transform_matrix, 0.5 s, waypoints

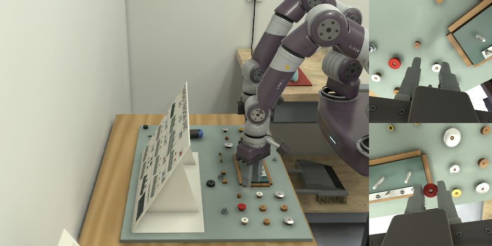R 375 -92 94, 0 -1 -100, 0 -100 1, 23. L 402 151 72, 0 0 -100, -75 -66 0, 32. Base. Camera 603 1219 781, -1 -90 -44, -100 1 0
right matrix: 1.000 0.000 -0.002 0.375 0.000 -1.000 -0.006 -0.092 -0.002 0.006 -1.000 0.094; gripper: 0.023
left matrix: 0.665 -0.747 0.004 0.402 -0.747 -0.665 -0.002 0.151 0.004 -0.002 -1.000 0.072; gripper: 0.032
base: 0.000 0.000 0.000

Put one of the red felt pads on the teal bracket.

right matrix: 1.000 0.001 0.000 0.388 0.001 -1.000 0.003 -0.050 0.000 -0.003 -1.000 0.107; gripper: 0.017
left matrix: 0.999 -0.041 0.006 0.432 -0.041 -0.999 -0.001 0.215 0.006 0.001 -1.000 0.061
